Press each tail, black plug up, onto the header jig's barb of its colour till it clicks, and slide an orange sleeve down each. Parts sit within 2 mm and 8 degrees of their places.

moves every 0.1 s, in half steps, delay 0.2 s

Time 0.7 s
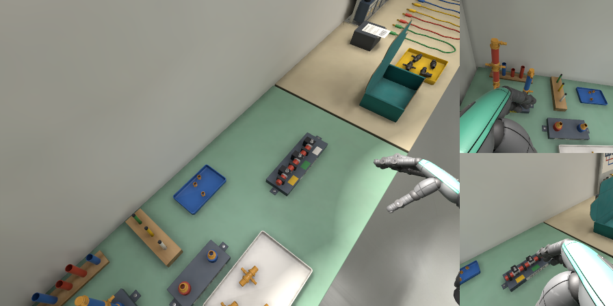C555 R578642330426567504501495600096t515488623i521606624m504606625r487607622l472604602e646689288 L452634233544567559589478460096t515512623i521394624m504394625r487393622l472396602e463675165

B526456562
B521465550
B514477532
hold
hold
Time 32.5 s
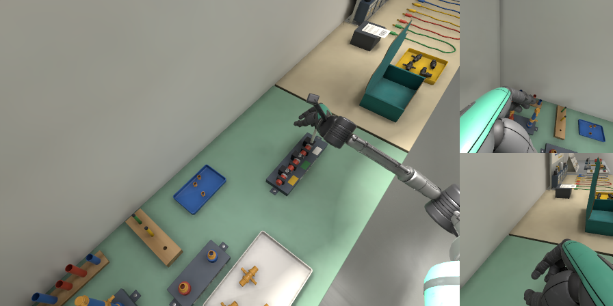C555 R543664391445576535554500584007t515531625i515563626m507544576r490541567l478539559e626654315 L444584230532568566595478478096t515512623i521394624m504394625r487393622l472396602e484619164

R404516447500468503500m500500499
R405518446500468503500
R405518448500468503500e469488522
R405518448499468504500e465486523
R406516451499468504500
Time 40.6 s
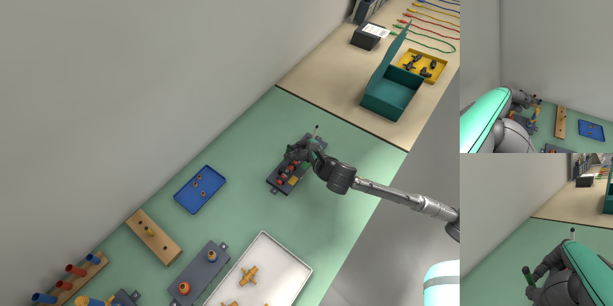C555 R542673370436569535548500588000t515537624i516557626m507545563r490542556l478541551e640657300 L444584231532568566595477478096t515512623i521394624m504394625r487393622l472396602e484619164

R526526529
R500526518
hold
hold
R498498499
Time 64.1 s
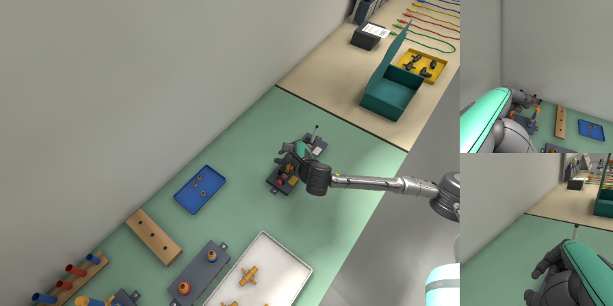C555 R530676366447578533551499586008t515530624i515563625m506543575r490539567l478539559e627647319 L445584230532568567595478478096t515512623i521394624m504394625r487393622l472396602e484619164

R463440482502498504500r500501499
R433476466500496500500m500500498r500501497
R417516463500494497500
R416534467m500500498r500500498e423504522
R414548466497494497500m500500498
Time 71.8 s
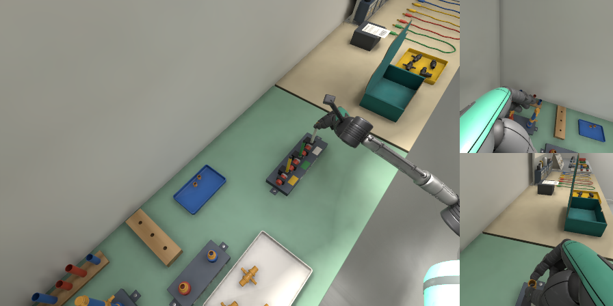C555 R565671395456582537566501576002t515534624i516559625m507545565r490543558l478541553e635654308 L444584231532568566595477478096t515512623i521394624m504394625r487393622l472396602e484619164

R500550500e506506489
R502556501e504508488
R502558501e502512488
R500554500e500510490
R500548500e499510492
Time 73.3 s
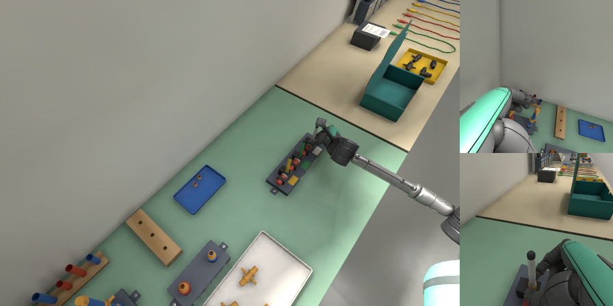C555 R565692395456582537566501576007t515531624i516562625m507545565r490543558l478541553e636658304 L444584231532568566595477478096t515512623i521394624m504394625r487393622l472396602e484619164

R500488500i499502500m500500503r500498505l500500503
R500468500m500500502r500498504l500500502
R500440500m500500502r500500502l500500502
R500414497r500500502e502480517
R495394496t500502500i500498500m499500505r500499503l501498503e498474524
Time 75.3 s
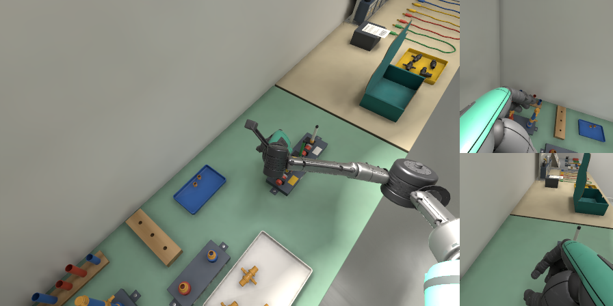C555 R511671371461583539571500570008t515530625i516563626m507543574r490540566l478539560e592650325 L444584231532568566595478478096t515512623i521394624m504394625r487393622l472396602e484619164

R397528452498502499500
R400534455500504500500
R402540456500504500500
R406548457500504500500
R408554458
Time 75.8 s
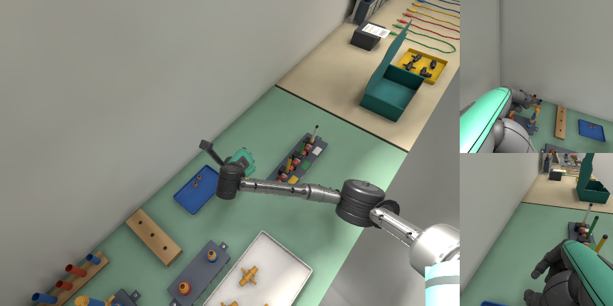C555 R485678360463584540573500568008t515530625i516563626m507543574r490540566l478539560e565654314 L444584231532568566595478478096t515512623i521394624m504394625r487393622l472396602e484619164

R415560464498502499500
R428560472498502499500
R452554486
R474544500
R493526505
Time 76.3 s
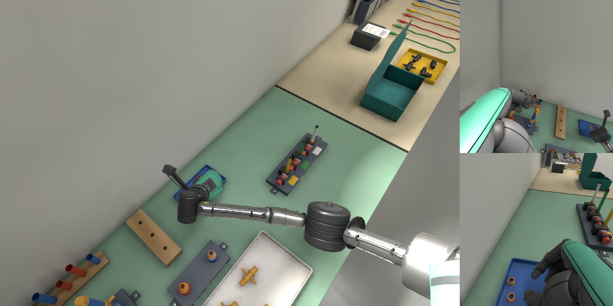C555 R464691351465585540575499566008t515530625i516563626m507543574r490540566l478539560e544650299 L444584231532568566595477478096t515512623i521394624m504394625r487393622l472396602e484619164

hold
R502502501
hold
hold
hold
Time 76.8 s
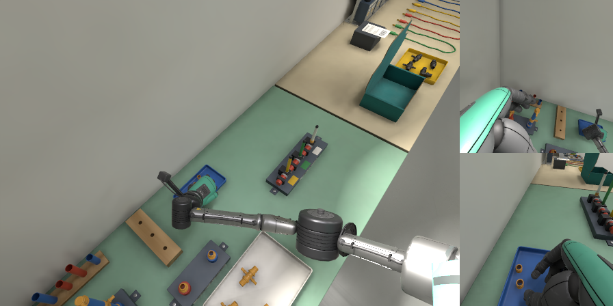C555 R462696351465585540575499566008t515530625i516563626m507543574r490540566l478539560e542649298 L444584231532568566595478478096t515512623i521394624m504394625r487393622l472396602e484619164

R498502509500496500500
R496504517499490502500
R496504520499488502500
R496506517499488502500
R492514516
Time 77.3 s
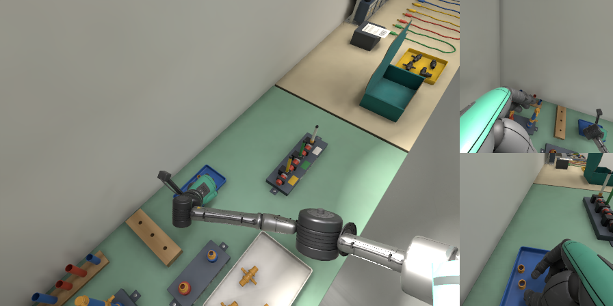C555 R461697353463585538572500569008t515530625i516563626m507543574r490540566l478539560e544650299 L444584231532568566595477478096t515512623i521394624m504394625r487393622l472396602e484619164

R489522514
R488522508
R495520503t500503500i500495500
R499514502t500506500i500493500
R500510500i501493500
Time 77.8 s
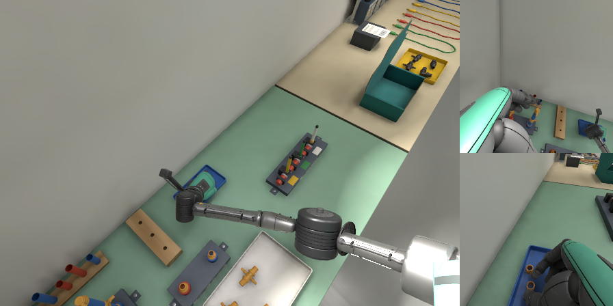C555 R459701357461585536569501572008t515530625i516563626m507543574r490540566l478539560e540647297 L444584231532568566595477478096t515512623i521394624m504394625r487393622l472396602e484619164

Rt500501499
Rt500505498i501493497m500500499r500500499l501500499
Rt500508497i501491496m500500497r500500497l501500497
hold
Rm500500497r500500497l501500497
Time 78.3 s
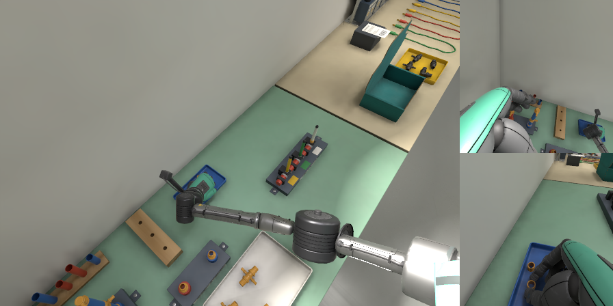C555 R459703357461585537569501572002t515533624i516557626m507543573r490540566l479539559e540647296 L444584231532568566595478478096t515512623i521394624m504394625r487393622l472396602e484619164

Rt501508498i501492498m500500497r500500497
Rm500500497r500500497l500500498
R500490500
R500472500m500500497r500500497l500500498
R506452502
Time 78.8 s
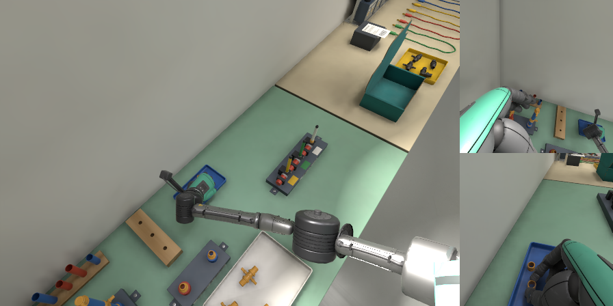C555 R459703357461585537569501572002t515533624i516557626m507543569r490540561l479539555e540647296 L444584231532568566595477478096t515512623i521394624m504394625r487393622l472396602e484619164

R519438505
R544438513500498500500m500501498r500501499l500501499
R569442520500496500500e581530566
R589450524e595528570
R596452524500496500500r499501499l500501499
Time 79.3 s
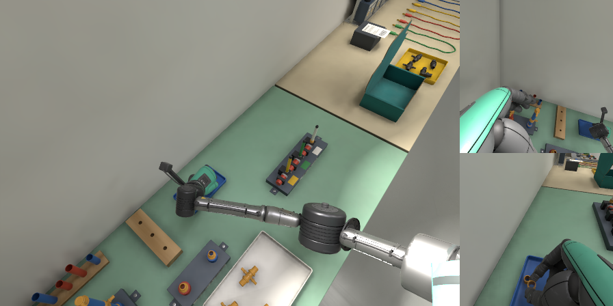C555 R464690358461585536569501573002t515533624i516557626m507544565r490541558l479540553e551652306 L444584231532568566595477477096t515512623i521394624m504394625r487393622l472396602e484619164

R599456524500496500500
R599458524498496499500
R599462524498496499500
R599464527e601484541
R602466527501496498500
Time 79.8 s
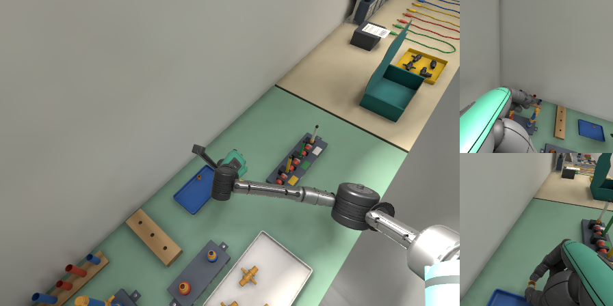C555 R488679364460585535566501575002t515533624i516557626m507545565r490541557l478541552e576655320 L444584231532568566595477477096t515512623i521394624m504394625r487393622l472396602e484619164

R602466527
R601466525500496500500
R599464527498496499500
R596466524498496499500
R593470522498496499500e600454501
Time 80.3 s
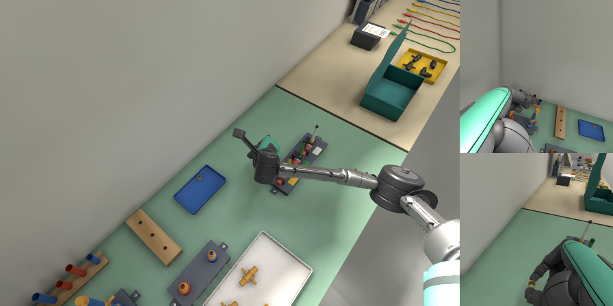C555 R514671370459585533563501577002t515533624i516557626m507545565r490541557l478541552e603646327 L444584231532568566595477477096t515512623i521394624m504394625r487393622l472396602e484619164

R590474519500496500500e589490480
R596478522500496500500
R601482525498496499500
R602490527
R585500523501498498500e552536449
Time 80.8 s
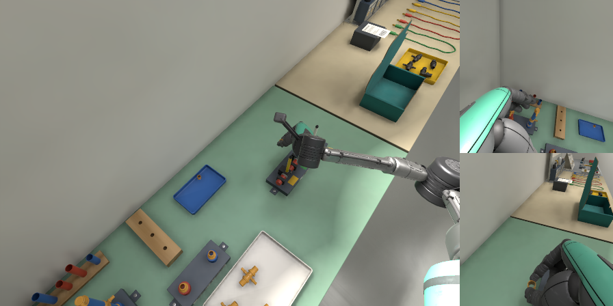C555 R537664375457585531560501580002t515533624i516557626m507545565r490541557l478541552e625646321 L444584231532568566595477478096t515512623i521394624m504394625r487393622l472396602e484619164

R553518515
R524526509
R506518502
hold
hold
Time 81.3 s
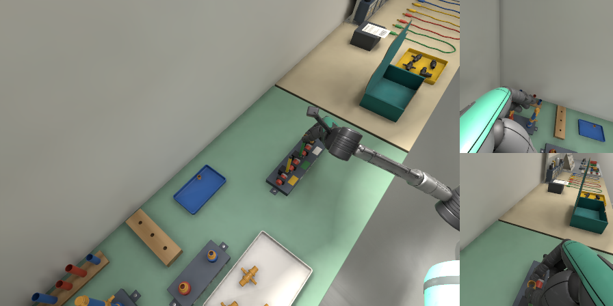C555 R552666379457585530559501581002t515533624i516557626m507545565r490541557l478541552e632652312 L444584231532568566595477478096t515512623i521394624m504394625r487393622l472396602e484619164

hold
R502504504
R503510505
R502512504
R502510501
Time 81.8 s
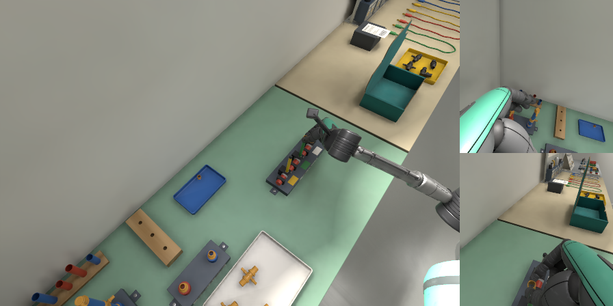C555 R552668380457585531559501581002t515533624i516557626m507545565r490541557l478541552e633652312 L444584231532568566595477478096t515512623i521394624m504394625r487393622l472396602e484619164

R500510500
R500514500
R500520500
R501526498
R500538500e506502492
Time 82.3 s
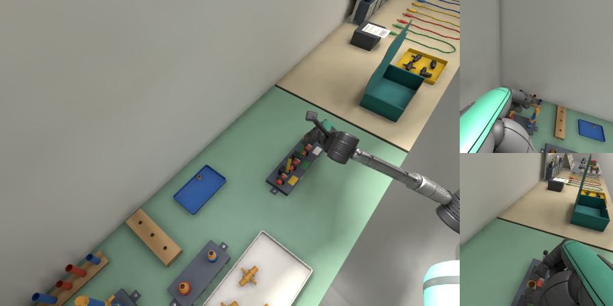C555 R552671380458585531559500581002t515533624i516557626m507545565r490541557l478541552e633653311 L444584231532568566595477478096t515512623i521394624m504394625r487393622l472396602e484619164

R500550500e506504492
R500558500e506506489
R501560498e504510488
R500552500
R502546501
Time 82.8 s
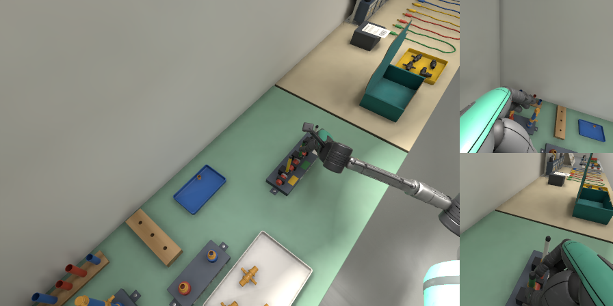C555 R552683380457585531559501581002t515533624i516557626m507545565r490541557l478541552e634654309 L444584231532568566595477478096t515512623i521394624m504394625r487393622l472396602e484619164

R500532500
R500522500t502506499i501494498r500501500
R500512500t500502500i500498500
R500506500t500499500i500501500r500499500
Ri500501500r500499500
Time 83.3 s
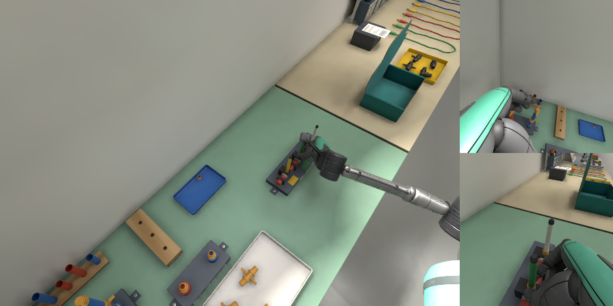C555 R552691380457585531559501581003t515532625i516557626m507545565r490542557l478541552e634656307 L444584231532568566595477478096t515512623i521394624m504394625r487393622l472396602e484619164

Rt500499499i500502499
Rt500498500i500503500
Rt500494500i499507500m500500502r500500501l500500501
Rt500496500m500501503r500499504l501498503
Rt500499500m500501504l501497503
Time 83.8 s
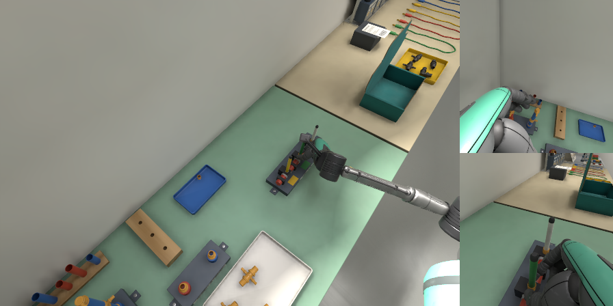C555 R552692380457585531559501581009t515529624i516562626m507545565r490541558l478541552e634656307 L444584231532568566595477478096t515512623i521394624m504394625r487393622l472396602e484619164

Rm499499506l501498503
R500488500r500500502
R500468500m500499504r500500502l500500502
R500438500m500500502r500500502e500486513
R500412500m500500502r500500502l500500502e498480519
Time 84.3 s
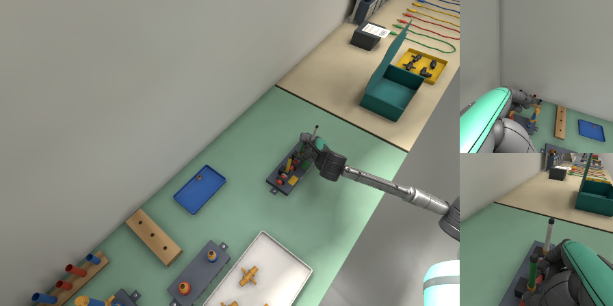C555 R552689380457585531559501581011t515528624i515566626m506544572r490540563l479538556e634656307 L444584231532568566595477478096t515512623i521394624m504394625r487393622l472396602e484619164

R497394497t500502500i500495499r500500503l500501502e491476526
R488388496t500507499i501491498m500500499r500501500l500501500e481476533
R465412489t500501500i500497500m500500501r500500501l500500501e467472543
R427454482500500503500t500500501i500502500m500500501r500500501e453464554
R398492476502500504500t500498501m500500501
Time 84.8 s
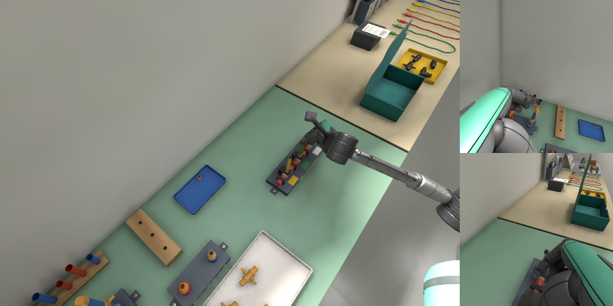C555 R550666379457585531559501581004t515532624i516560625m506543574r490540565l478539558e631651314 L444584231532568566595478478096t515512623i521394624m504394625r487393622l472396602e484619164

R388512473505500504500
R392516474505498504500
R402520474503500505500e426468537
R407522478502500507500e419510517
R401524476502500507500
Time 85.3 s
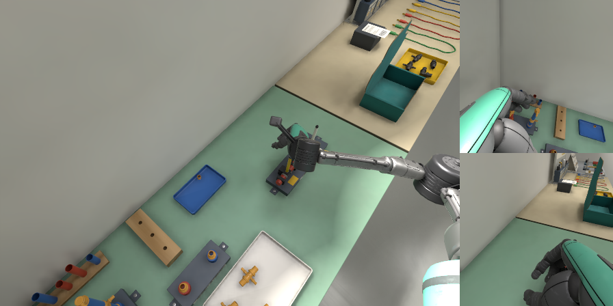C555 R524667373455583533559500581008t515530625i516563625m506544575r490540566l478539559e614639328 L444584231532568566595477478096t515512623i521394624m504394625r487393622l472396602e484619164

R391528473503498505500
R386528469503498505500
R388530470503498505500
R390536470503498505500
R395546471503498505500
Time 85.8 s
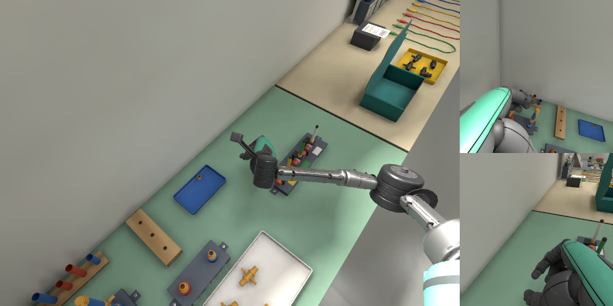C555 R498673367452580535559500581008t515530625i516563625m506544575r490540566l478539559e589652324 L444584231532568566595477478096t515512623i521394624m504394625r487393622l472396602e484619164

R401556473503498505500
R407564475e420514458
R412570478502498504500
R426568483502498504500
R449560492
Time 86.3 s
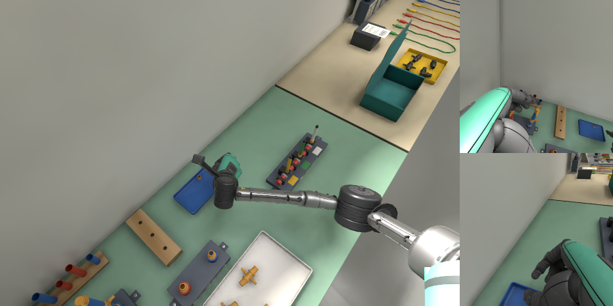C555 R473686361449578537558500581008t515530625i516563625m506544575r490540566l478539559e567657314 L444584231532568566595478478096t515512623i521394624m504394625r487393622l472396602e484619164

R474544500
R492524501
hold
hold
hold
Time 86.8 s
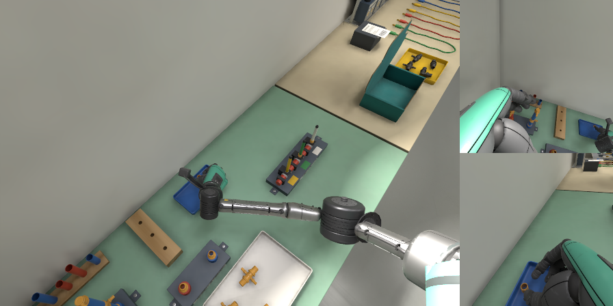C555 R466695360448577537558500582008t515530625i516563625m506544575r490540566l478539559e560658309 L444584231532568566595477478096t515512623i521394624m504394625r487393622l472396602e484619164

R494510508
R487520515
R485526516502500501500
R484526513
R491524508
R495520503t500505499i500499500
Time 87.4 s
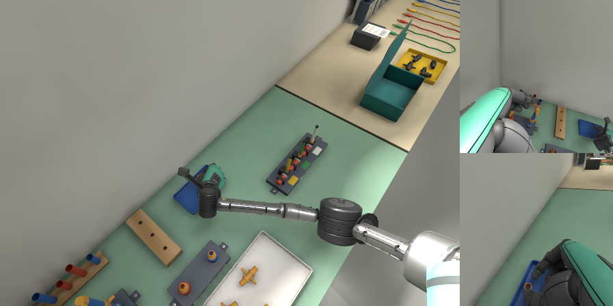C555 R463699363447576537557500582008t515530625i516563625m506544575r490540566l478539559e557657307 L444584231532568566595477478096t515512623i521394624m504394625r487393622l472396602e484619164

R499514502t500507499i500497500
R500508500
Rt500504500i500497500
Rt500502499i500498499m500500499
R500502500t500505498i501494498m500500497r500500497l501501498
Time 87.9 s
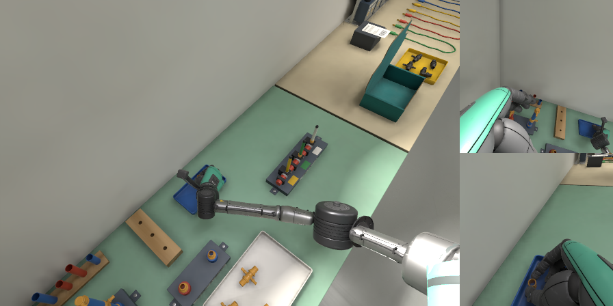C555 R462703364447576537557500582002t515535624i516561625m506544575r490540566l478539559e555657306 L444584231532568566595477478096t515512623i521394624m504394625r487393622l472396602e484619164

Rl501501497
Rt500506498i501494498m500500497r500500497
Rm500500497r500500497l501500498
Rm500500497r500500497l500500498
R500490500m500500497r500500497l500500498
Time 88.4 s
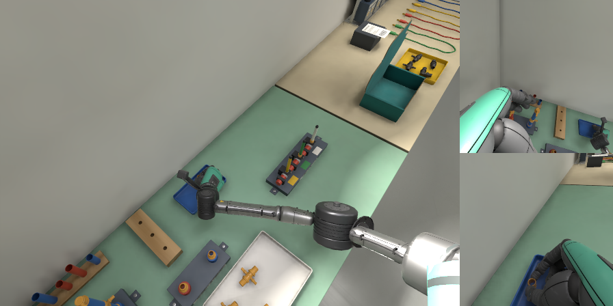C555 R462703364447576537557500582001t515536624i516560625m506544571r490540562l479540556e555657306 L444584231532568566595477478096t515512623i521394624m504394625r487393622l472396602e484619164

R500470500
R509450502m500500497r500501498l500501498
R524438502
R553438502e560502544
R578444502500498500500m500501498r500501499l500501499
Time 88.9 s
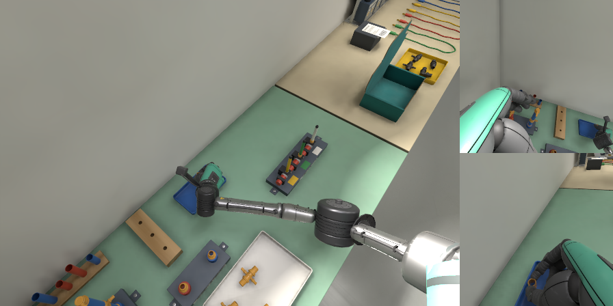C555 R464695364447576537558500582001t515536624i516560625m507544566r490541559l478540553e558657309 L444584231532568566595477478096t515512623i521394624m504394625r487393622l472396602e484619164

R597452502
R602454501498496499500
R602452501
R602450501500496500500e607470543
R602448501e606456540
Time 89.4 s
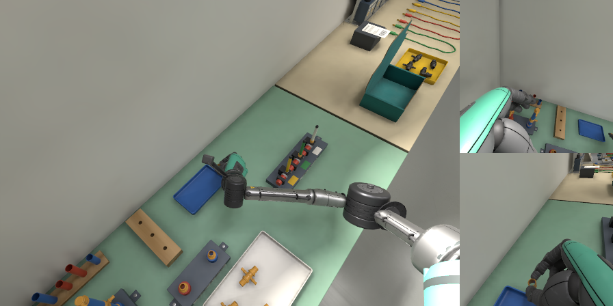C555 R487683364447577536556500583001t515536624i516560625m507545564r490542558l478541552e582657320 L444584231532568566595477477096t515512623i521394624m504394625r487393622l472396602e484619164

R601448503500498500500e606442538
R595450500498498499500
R587456501498496499500
R580460501e588392525
R565470499500498500500e570402516
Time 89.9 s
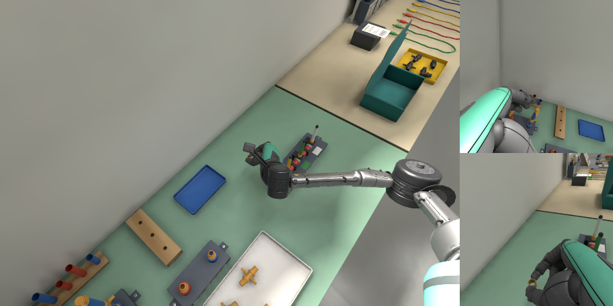C555 R511671364446577534554501584001t515536624i516560625m507545564r490542558l478541552e608642328 L444584231532568566595477477096t515512623i521394624m504394625r487393622l472396602e484619164

R551478495500498500500e553464495
R544486497498498499500e549534475
R548486501e548558464
R559488504500498500500e552560455
R576486502500498500500e568560439
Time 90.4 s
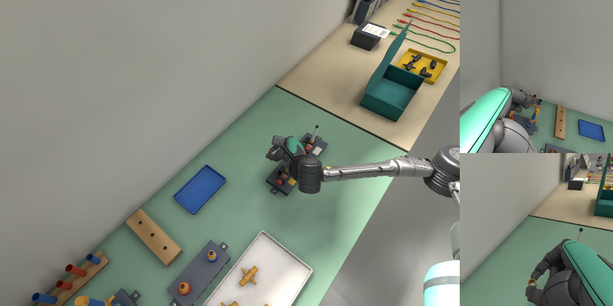C555 R525666363445577533552501585001t515536624i516560625m507545564r490542558l478541552e622637326 L444584231532568566595477478096t515512623i521394624m504394625r487393622l472396602e484619164

R578498502e565552437
R556512502e546532453
R524524502
R504516501
hold
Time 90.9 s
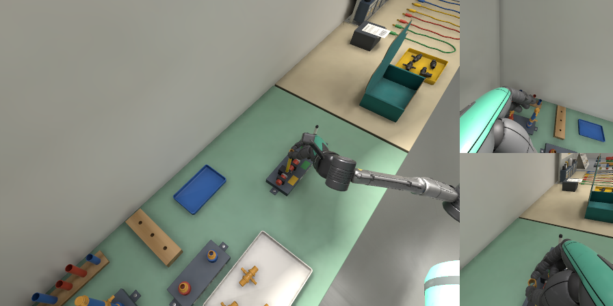C555 R540666364445577532551501586001t515536624i516560625m507545564r490542558l478541552e635647314 L445584231532568566595478478096t515512623i521394624m504394625r487393622l472396602e484619164

hold
hold
hold
R500500500
R500502500
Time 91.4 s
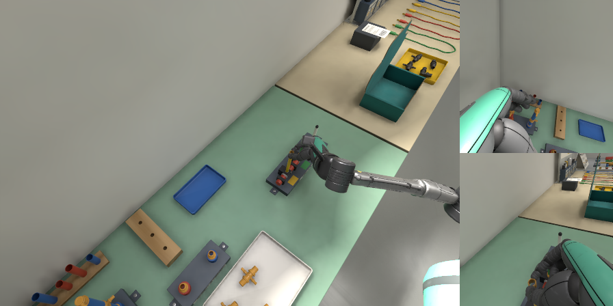C555 R539667364445577532552501586001t515536624i516560625m507545564r490542558l478541552e635647314 L444584231532568566595477478096t515512623i521394624m504394625r487393622l472396602e484619164

R500506497
R500510497
R501510498
R500510500
R500510500
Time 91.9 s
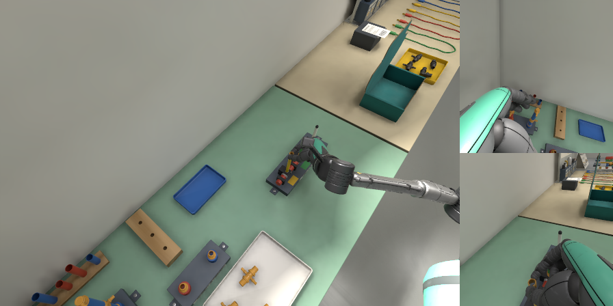C555 R539669364445577532552501586001t515536624i516560625m507545564r490542558l478541552e635648313 L444584231532568566595477478096t515512623i521394624m504394625r487393622l472396602e484619164

R500514500
R501522498
R501534498
R500546500e507500495
R500554500e504500495
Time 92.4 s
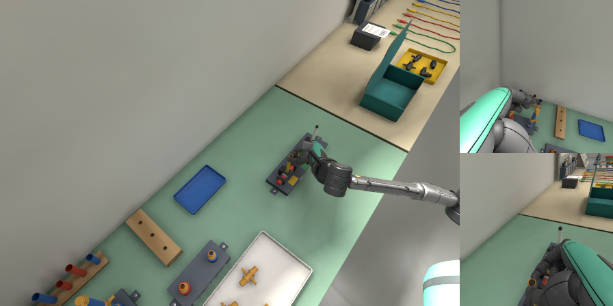C555 R539674363445577532552501586001t515536624i516560625m507545564r490542558l478541552e636649312 L444584231532568566595477478096t515512623i521394624m504394625r487393622l472396602e484619164

R500556500t502506499e504502495
R500556500e502506494
R500550500e501506496
R500540500
R500528500
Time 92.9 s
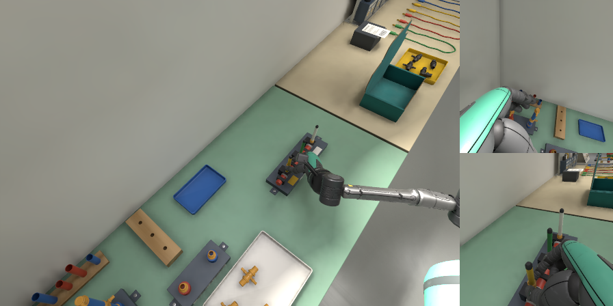C555 R539687363445577532552501586001t516536624i516560625m507545564r490542558l478541552e636649311 L444584231532568566595477478096t515512623i521394624m504394625r487393622l472396602e484619164

R500518500t500503499i500497499
R500508500t500501500i500499500
R500504500t500499500i500501500
Rt500498500i500502500
Rt500498500i500502500
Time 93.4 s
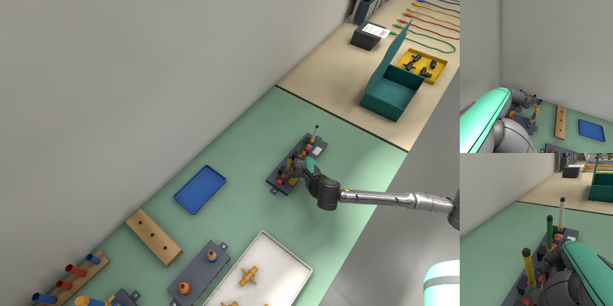C555 R539692363445577532552501586003t516535625i516561625m507545564r490542558l478541552e636650310 L444584231532568566595477478096t515512623i521394624m504394625r487393622l472396602e484619164

Rt500497500i500503500
Rt500495500m500500502r500500502l500500502
R500496500i500501500
R500482500m500498505r500497504l501498503
R501460498t499499500m500499504r500497504l500499503e503492505
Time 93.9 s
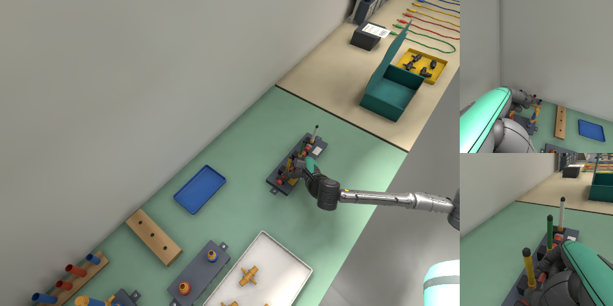C555 R539692364445577532552501586010t516530624i516565625m507545566r490542559l478541554e636650310 L444584231532568566595477478096t515512623i521394624m504394625r487393622l472396602e484619164

R501432498m500500502e504488508
R498408499t499497500i499503501m500500502r500500502l500500502e501486511
R498392499t500491500i499509501r500502503l501499503e494486513
R495390496t500486500i499513500m500500502e486486520
R473406483t500488500i500512500m499500502r500501501e466476539
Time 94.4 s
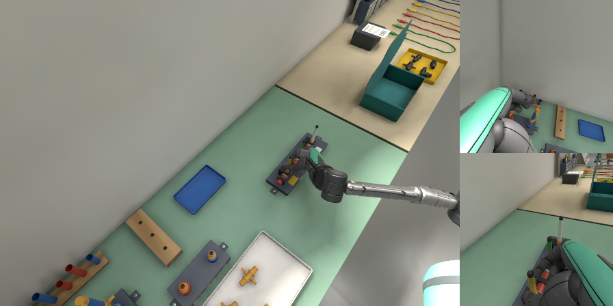C555 R539674363445577532552501586015t515525624i515569626m507543570r490539564l478540558e636648312 L444584231532568566595477478096t515512623i521394624m504394625r487393622l472396602e484619164

R441424468m499500503r500500501e441456563
R422444457m500500503e425430576
R417456456e421404575
R434468464e438398557
R456476475e457402537
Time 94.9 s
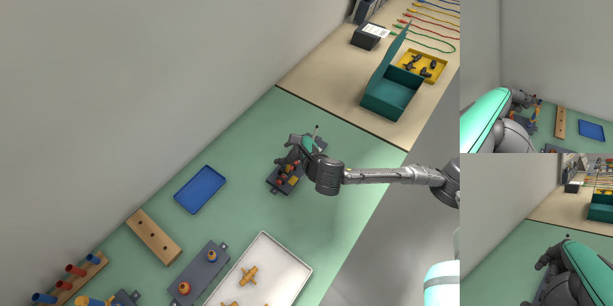C555 R526657356445577532552501586033t515514624i515581626m506543574r490540566l479539559e622634327 L444584231532568566595477478096t515512623i521394624m504394625r487393622l472396602e484619164

R479488485
hold
hold
hold
hold
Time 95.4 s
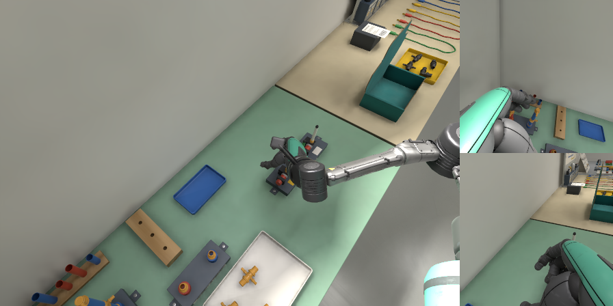C555 R520654353445577532552501585033t515513624i515581626m506543574r490540566l479539559e615620332 L444584231532568566595478478096t515512623i521394624m504394625r487393622l472396602e484619164

hold
hold
hold
hold
hold
